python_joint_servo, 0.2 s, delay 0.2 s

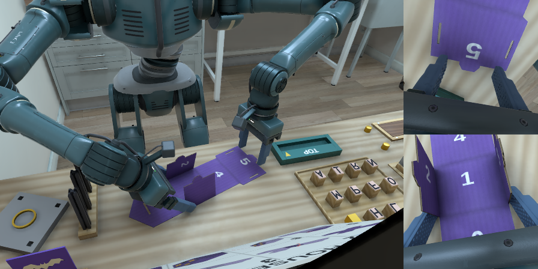R joints 73 30 -88 78 -65 63 -71, 486 -29 16, -19 62 -76, 96 29 0, 100. L joints 100 44 -117 111 -89 68 -9, 421 182 29, 0 -3 -100, -95 -30 1, 64. Torso joints 393. Base. Camera 886 -95 515, -74 22 -64, 27 96 2
right.servo_j([1.273, 0.524, -1.535, 1.361, -1.129, 1.093, -1.240])
right.gripper.move(0.100)
left.servo_j([1.754, 0.774, -2.034, 1.930, -1.548, 1.185, -0.151])
left.gripper.move(0.064)
torso.move(0.393)
base.move(0.000, 0.000, 0.000)

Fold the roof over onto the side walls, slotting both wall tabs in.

right.servo_j([1.272, 0.522, -1.537, 1.358, -1.131, 1.093, -1.240])
right.gripper.move(0.098)
left.servo_j([1.760, 0.796, -2.061, 1.945, -1.574, 1.227, -0.155])
left.gripper.move(0.061)
